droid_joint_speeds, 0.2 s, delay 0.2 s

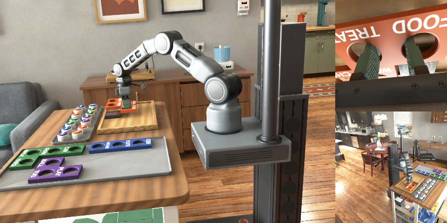R joints 45 50 69 -2 60 -44, 464 -414 861, -1 -4 -100, 1 100 -4, 42. Torso joints 440. Base. Camera 367 1188 1291, -7 -95 -29, -99 9 -7

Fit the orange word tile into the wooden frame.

[0.00, 0.03, 0.01, 0.00, -0.04, 0.00, 0.64, 0.000, 0.000, 0.000, 0.00]
